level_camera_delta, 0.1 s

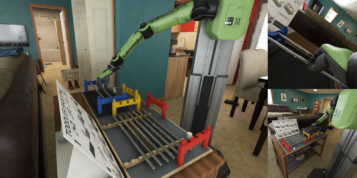R -205 334 921, -7 100 -6, -87 -8 -48, 7, tips 14 36 125, 22 58 127, 4 59 125, -10 40 66. Base. Camera 441, 1 34 94, 100 -3 0

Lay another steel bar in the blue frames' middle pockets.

R500500500500500500499t501500500i500501500m500501500r500500500 B500500500
